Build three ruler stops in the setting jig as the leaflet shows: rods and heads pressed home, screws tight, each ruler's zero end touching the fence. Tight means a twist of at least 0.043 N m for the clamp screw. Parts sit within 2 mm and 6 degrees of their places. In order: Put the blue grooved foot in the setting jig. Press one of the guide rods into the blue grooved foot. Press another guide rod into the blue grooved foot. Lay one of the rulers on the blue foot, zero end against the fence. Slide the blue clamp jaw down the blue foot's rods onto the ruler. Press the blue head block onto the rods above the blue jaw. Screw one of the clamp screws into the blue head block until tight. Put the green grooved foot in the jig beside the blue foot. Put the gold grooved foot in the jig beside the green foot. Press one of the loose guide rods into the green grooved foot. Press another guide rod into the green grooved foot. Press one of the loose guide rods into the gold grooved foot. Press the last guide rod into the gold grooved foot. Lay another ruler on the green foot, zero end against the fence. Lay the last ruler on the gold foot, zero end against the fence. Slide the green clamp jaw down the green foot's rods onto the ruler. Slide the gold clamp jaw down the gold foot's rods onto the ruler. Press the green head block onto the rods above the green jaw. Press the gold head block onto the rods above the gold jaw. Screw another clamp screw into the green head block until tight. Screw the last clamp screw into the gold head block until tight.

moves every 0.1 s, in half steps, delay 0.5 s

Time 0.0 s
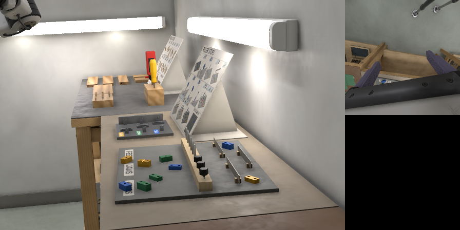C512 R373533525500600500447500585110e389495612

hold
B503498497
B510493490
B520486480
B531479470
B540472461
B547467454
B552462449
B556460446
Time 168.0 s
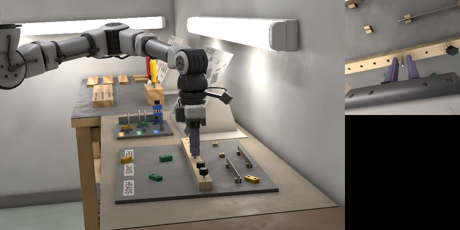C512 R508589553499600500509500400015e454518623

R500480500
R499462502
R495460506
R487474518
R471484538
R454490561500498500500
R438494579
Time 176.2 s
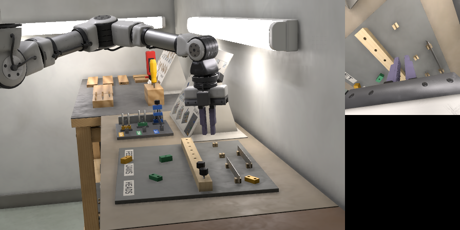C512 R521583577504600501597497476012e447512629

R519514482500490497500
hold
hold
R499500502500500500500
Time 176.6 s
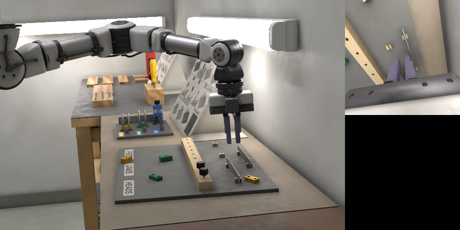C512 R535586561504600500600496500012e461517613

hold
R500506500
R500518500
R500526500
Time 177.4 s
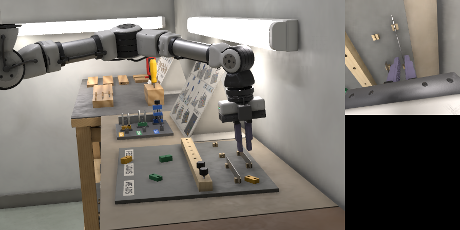C512 R540589555506600501599494509012e464519608

R500500500501500498488
R500500500
hold
hold
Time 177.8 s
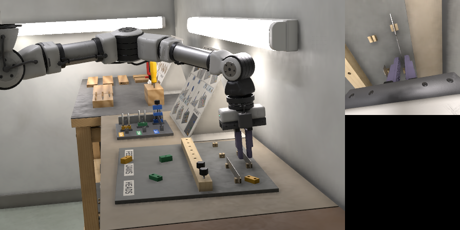C512 R540594555506600501599494509012e465521607

hold
hold
R500484500
R498470503
R488466513
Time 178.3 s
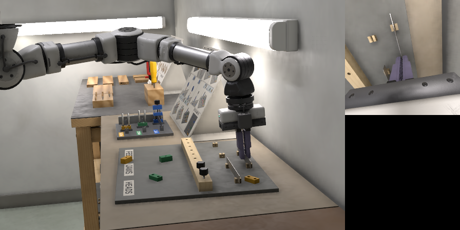C512 R540594555506600501599494509001e465521607

R471476526499500502500
R450482547
R431482566
R418484576500498503500
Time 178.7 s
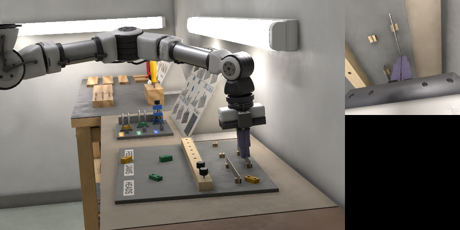C512 R540592555506600501599494509000e465521607

R413484579
R413486582
R413486585500498503500
R415488586499498504500
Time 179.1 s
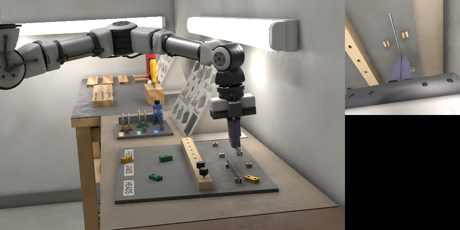C512 R533587562506600501599494509000e460517614

R418488586
R421488588
R425486594499498502500
R428488596e401498538
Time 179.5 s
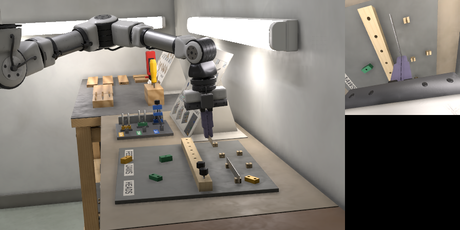C512 R516584579505600501599495510000e445512631

R433488600499498504500
R437488600
R440486603500498503500
R443488605500498503500
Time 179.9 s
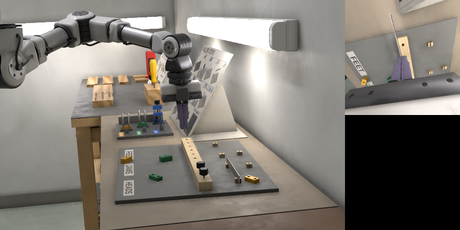C512 R500581596504600501599496511000e426508643

R447488608
R449488607500498503500
R451488608
R452492607
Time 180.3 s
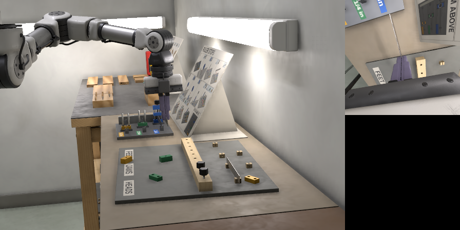C512 R487579617502600500599498512000e406507650

R454498601500498503500e452514501
R464506578
R475512554
R487510528
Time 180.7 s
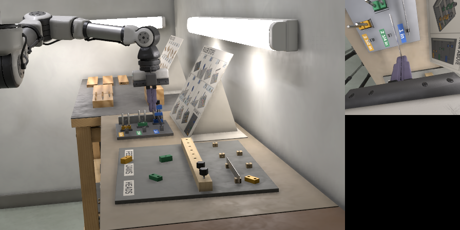C512 R476576638501600500599499513000e389507653

hold
hold
hold
R502514501
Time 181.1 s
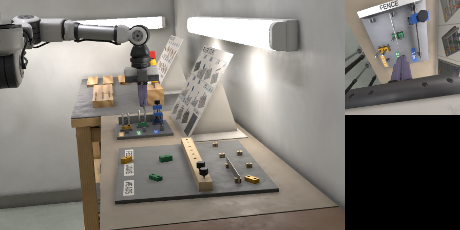C512 R468576656499600499599501514000e380509653

R500528503
R500542500
R500544500
R500540500
R500532500
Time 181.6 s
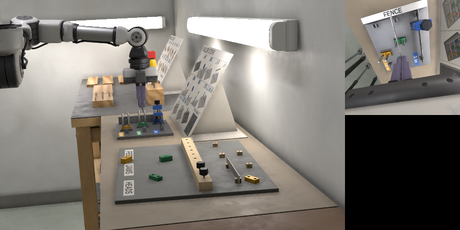C512 R467577659499600500599501514000e378510653

R500522500
R500516500
R500512500
R500512500
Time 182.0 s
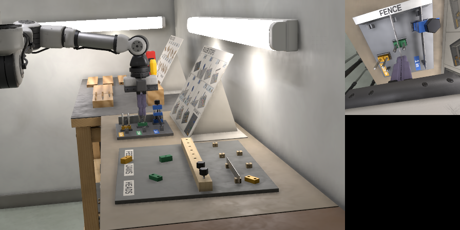C512 R467586659499600500599501514000e379513654

hold
hold
hold
hold
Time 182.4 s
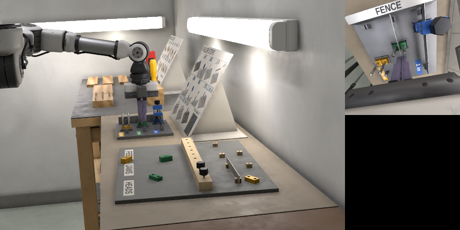C512 R467590659499600500599501514000e379516654

R499502502
R498500506
R497500508
R498500506
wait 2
R499502504500500500510
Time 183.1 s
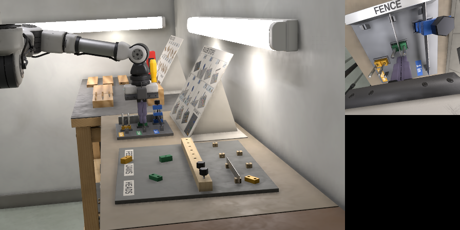C512 R467591659499600500599501514000e379516654

hold
hold
hold
hold
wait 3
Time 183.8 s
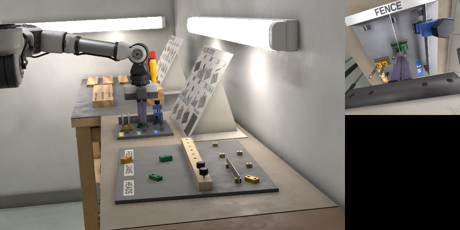C512 R467591659499600500599501514000e379516654

R500482500
R501466498
R507466488
R516478469
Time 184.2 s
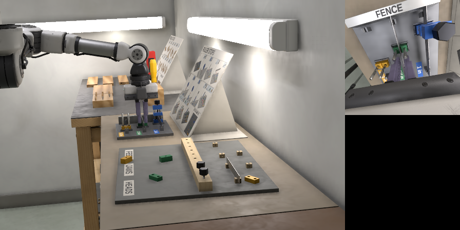C512 R467591660499600500599501514010e379517654

R530490440
R543492417500502500503
R550496400
R554496395
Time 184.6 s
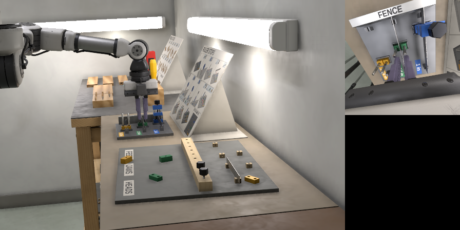C512 R467587660499600500599501514010e379515654

R555500394
R556500392500502500500e576504495
R556500392
R556500392
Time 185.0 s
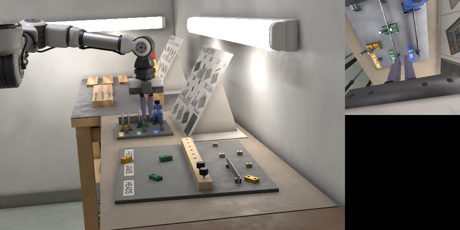C512 R473585647499600500599501513010e384512654

R555500394
R553500392498502499500
R555500394
R555502394500502500500
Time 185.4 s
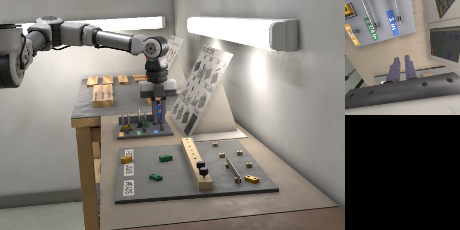C512 R484585625499600500599501513013e398511653

R555502394
R555500394
R555498394498502499500
R556500392
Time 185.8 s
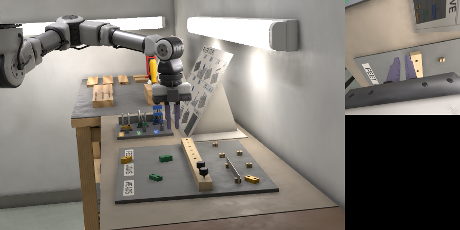C512 R495585603499600500599500512013e416511648

R556500392e584514431
R555500394e582516424
R555502394501502498500
R555504394
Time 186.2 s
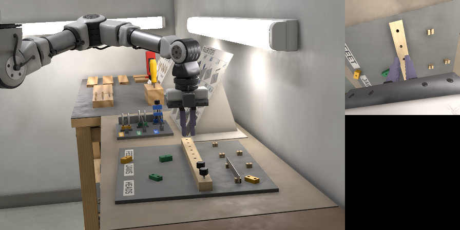C512 R506585582499600501599501511013e435511638

R554506395
R551508403
R539514424498502499500
R527518448
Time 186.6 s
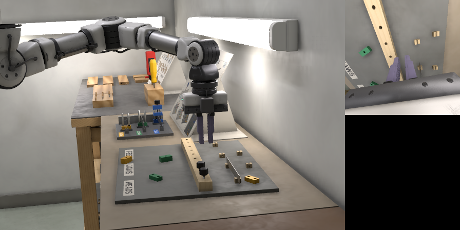C512 R517585560499600500599501510013e452513624

R514514475
hold
hold
hold
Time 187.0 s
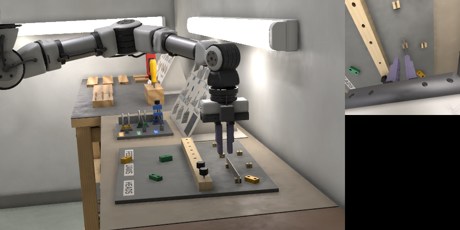C512 R527586539499600501600501510013e465516606

hold
R503512500
R503524500
R500528500
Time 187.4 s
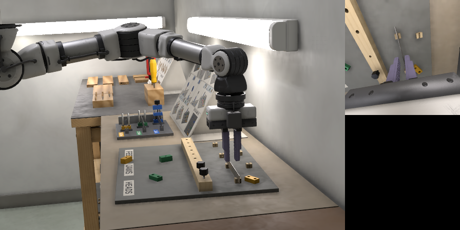C512 R529588534500600500600500509013e468518599

R499524502
R500514500
R500506500
hold
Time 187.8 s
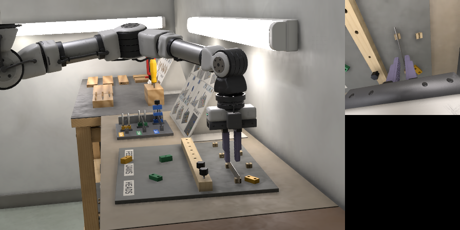C512 R530590534500600500600500509013e468518599

R500500500500500500487
hold
hold
hold
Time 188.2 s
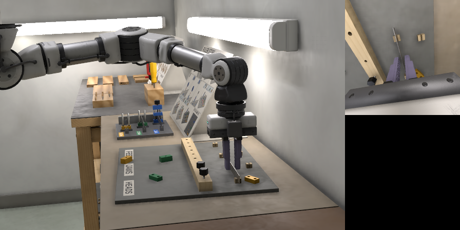C512 R530594534500600500600500509013e469521599

hold
hold
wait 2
R500482500
R498468503
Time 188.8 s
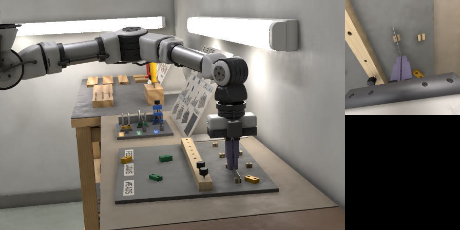C512 R530594534500600500600500509000e469521599

R491466516
R482478531
R465484556
R451484578500498500500
R442484594
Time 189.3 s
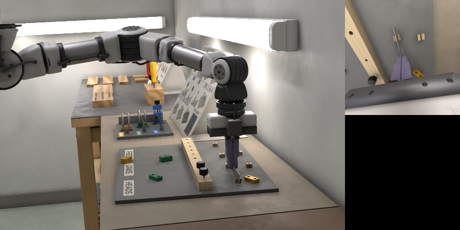C512 R530592534500600500600500509000e469520599

R439486597
R437488598e425486586
R435490599e421492581
R437490600
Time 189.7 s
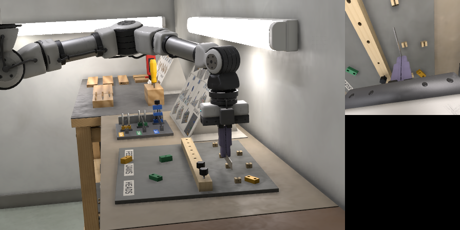C512 R525587543500600500600500509000e465516605

R437488600500498500500
R438488599
R438490599500498503500
R438490599500498503500
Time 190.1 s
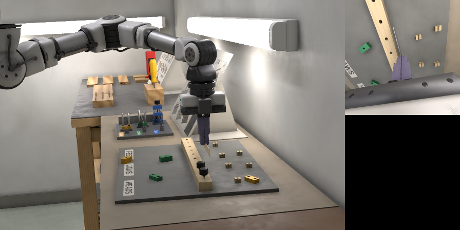C512 R513584562501600500600499510000e452512624

R438490599
R437488600
R437488600e399500531
R438490599500498500500
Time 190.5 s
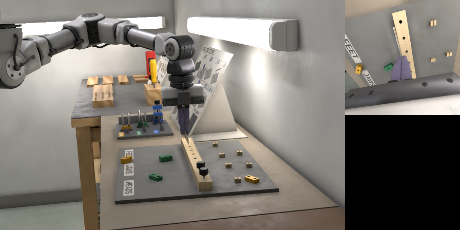C512 R501582582501600500599499511000e434510638

R438490599
R437490600
R437490600
R438490599500498503500
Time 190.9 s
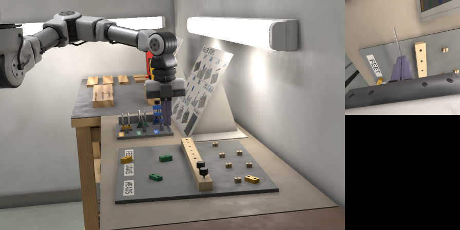C512 R488580603500600500599500511000e415508648

R440488600
R440490600
R438492599500498500500
R439496597e432510491
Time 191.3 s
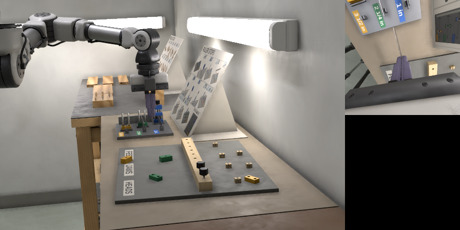C512 R476578623500600500599500512000e394508653

R444498591e442512491
R456506572e462514494
R468512549
R484512525
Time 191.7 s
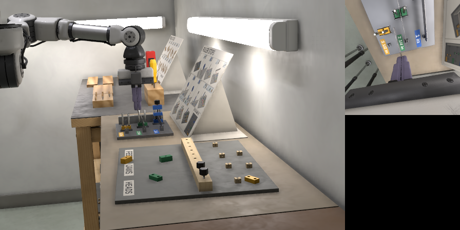C512 R464576643500600499599501513000e377508652

hold
hold
hold
R500514500
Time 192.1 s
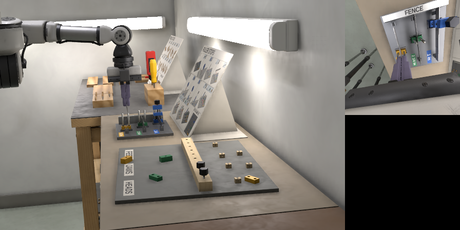C512 R454576660500600499599500514000e365510651

R500528500502500501500
R498542499
R501544498
R501542498
R501534498
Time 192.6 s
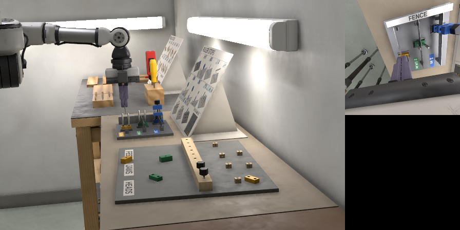C512 R452577662500600499599500514000e364511651

R500522500
R500514500
R500512500
R500512500
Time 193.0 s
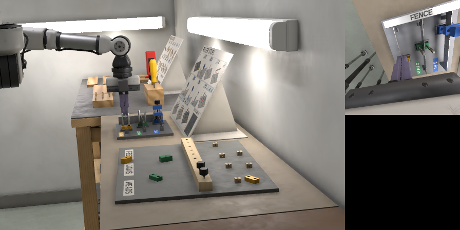C512 R452586662499600500599501514000e364514652

R500508500
R500504500
hold
hold
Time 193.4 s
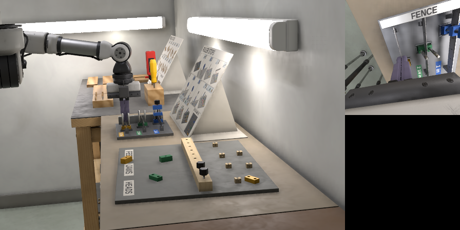C512 R452590662499600500599501514000e364516652

R499502502
R499502504
R498502506
R500502507
R498502506
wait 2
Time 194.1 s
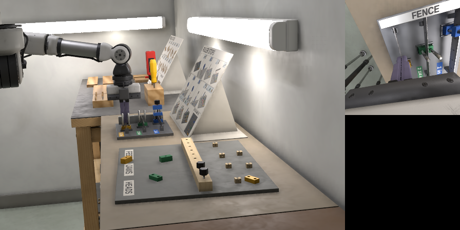C512 R452591662499600500599501514000e365517652

R499502504500500500510
hold
hold
hold
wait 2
